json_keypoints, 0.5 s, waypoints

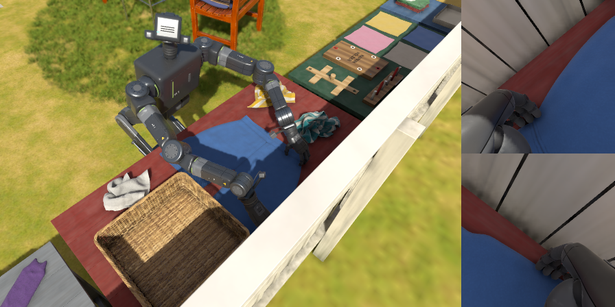R 778 -287 796, 0 0 -100, 99 -12 0, 71, tips 15 4 125, 21 90 126, 4 90 125, -12 90 122, -27 92 108. L 719 85 796, 0 0 -100, -99 12 0, 68, tips 15 -6 125, 21 -88 125, 4 -88 125, -12 -89 122, -28 -91 109. Base. Camera 989 -807 1951, -36 50 -79, 80 60 2
{"right": {"points": [777.8, -286.6, 915.7, 732.9, -281.4, 795.5, 823.3, -292.2, 795.8], "thumb": [14.8, 3.8, 124.6], "index": [21.0, 89.8, 125.6], "middle": [4.1, 89.8, 125.2], "ring": [-12.4, 90.2, 121.7], "little": [-27.2, 91.7, 108.1]}, "left": {"points": [719.1, 84.1, 915.8, 675.3, 89.7, 796.0, 762.2, 79.4, 795.7], "thumb": [15.0, -5.6, 124.7], "index": [21.0, -88.0, 125.3], "middle": [4.1, -88.5, 125.2], "ring": [-12.4, -88.7, 121.6], "little": [-27.7, -90.6, 108.7]}, "base": [0.0, 0.0, 0.000]}

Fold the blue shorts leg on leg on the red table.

{"right": {"points": [777.5, -286.8, 909.1, 732.8, -281.7, 789.1, 822.3, -292.4, 789.2], "thumb": [15.4, 4.2, 123.8], "index": [20.9, 90.5, 124.8], "middle": [4.0, 89.6, 125.3], "ring": [-12.5, 90.7, 121.7], "little": [-27.2, 92.5, 107.7]}, "left": {"points": [719.2, 84.0, 913.4, 675.1, 89.7, 793.6, 762.1, 79.3, 793.2], "thumb": [15.0, -5.6, 123.7], "index": [21.0, -87.7, 125.1], "middle": [4.1, -87.7, 125.2], "ring": [-12.4, -88.3, 121.6], "little": [-27.7, -90.6, 108.9]}, "base": [0.0, 0.1, 0.000]}
